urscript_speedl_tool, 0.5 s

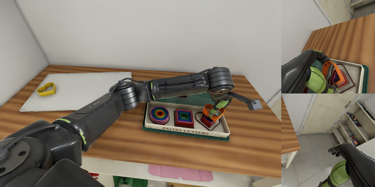R 570 252 -54, 0 100 1, 86 -1 52, 96, tips 15 -12 123, 21 106 124, 4 106 125, -13 107 122, -28 104 102. L 318 431 345, 0 100 -1, -80 0 -59, 63, tips 15 -8 125, 24 -86 125, 6 -85 125, -10 -43 56, -22 -42 51. Base. Head 30 44. Camera 522, 0 69 72, 100 0 0

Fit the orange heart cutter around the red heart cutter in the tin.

speedl(in_tool([0.001, -0.001, 0.000, 0.00, 0.00, 0.00]), a=5) # right
rq_move(0) # right
set_thumb([0.000, 0.000, 0.000]) # right
set_index([0.000, 0.000, 0.000]) # right
set_middle([0.000, 0.000, 0.000]) # right
set_ring([0.000, 0.000, 0.000]) # right
set_little([0.000, 0.000, 0.000]) # right
speedl(in_tool([0.002, -0.001, 0.028, 0.00, 0.00, 0.00]), a=5) # left
rq_move(127) # left
set_thumb([0.000, 0.000, 0.000]) # left
set_index([0.000, 0.000, 0.000]) # left
set_middle([0.000, 0.000, 0.000]) # left
set_ring([0.000, 0.000, 0.000]) # left
set_little([0.000, 0.000, 0.000]) # left
set_base([0.000, 0.000, 0.000])
set_head([0.00, 0.00])
